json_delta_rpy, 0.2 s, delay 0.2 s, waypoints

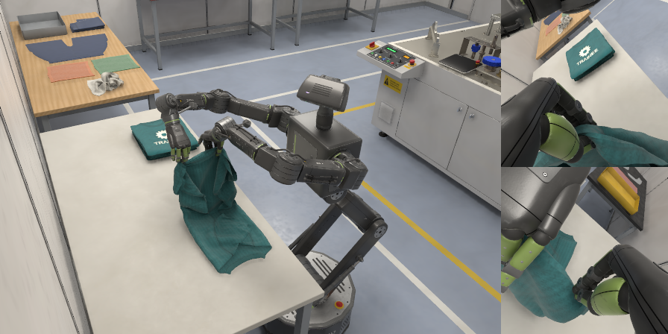R 549 -173 304, 1 -2 -100, -6 100 -2, 0, tips 16 45 124, 22 50 126, 7 52 127, -13 47 121, -28 49 109. L 413 -182 293, 0 -12 -99, -6 99 -12, 0, tips 16 -31 123, 21 -45 124, 5 -44 124, -12 -47 122, -28 -103 103. Base. Camera 984 1186 1274, -39 -72 -58, -89 46 2

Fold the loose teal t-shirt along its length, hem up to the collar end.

{"right": {"position": {"x": -0.9, "y": 2.7, "z": 0.0}, "rotation": {"roll": 0.0, "pitch": -0.1, "yaw": 0.0}, "thumb": {"thumb_x": 4.7, "thumb_y": 37.7, "thumb_z": -23.0}, "index": {"index_x": -4.2, "index_y": -25.5, "index_z": -13.2}, "middle": {"middle_x": -2.2, "middle_y": -13.4, "middle_z": -7.7}, "ring": {"ring_x": 0.0, "ring_y": 0.8, "ring_z": 0.5}, "little": {"little_x": 0.0, "little_y": -0.5, "little_z": -0.1}}, "left": {"position": {"x": 0.9, "y": 1.8, "z": 0.0}, "rotation": {"roll": -0.2, "pitch": 0.3, "yaw": 0.1}, "thumb": {"thumb_x": 1.0, "thumb_y": -10.0, "thumb_z": -3.2}, "index": {"index_x": -1.7, "index_y": 6.1, "index_z": -3.5}, "middle": {"middle_x": -0.4, "middle_y": 1.0, "middle_z": -1.3}, "ring": {"ring_x": 0.0, "ring_y": 0.1, "ring_z": 0.0}, "little": {"little_x": 0.1, "little_y": -0.2, "little_z": -0.1}}, "base": {"forward": 0.0, "left": -1.0, "turn_left": 0.0}}
